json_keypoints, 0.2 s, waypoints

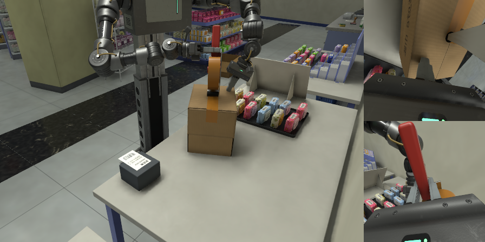R 576 32 1214, 61 80 1, 73 -56 38, 22. L 596 101 1028, -19 -38 -90, -55 -72 42, 0. Base. Camera 1464 -662 1494, -75 44 -49, 50 87 0
{"right": {"points": [503.6, -63.8, 1213.2, 561.0, 43.4, 1206.2, 591.8, 19.8, 1222.1]}, "left": {"points": [618.4, 147.5, 1136.3, 590.3, 94.2, 1032.0, 601.3, 108.7, 1023.6]}, "base": [0.0, 0.0, 0.000]}

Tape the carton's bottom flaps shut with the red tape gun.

{"right": {"points": [462.1, -29.3, 1202.5, 527.8, 71.6, 1198.3, 541.9, 60.8, 1207.6]}, "left": {"points": [618.6, 147.6, 1133.2, 590.3, 94.6, 1028.8, 601.4, 109.2, 1020.3]}, "base": [-0.3, 0.0, 0.000]}
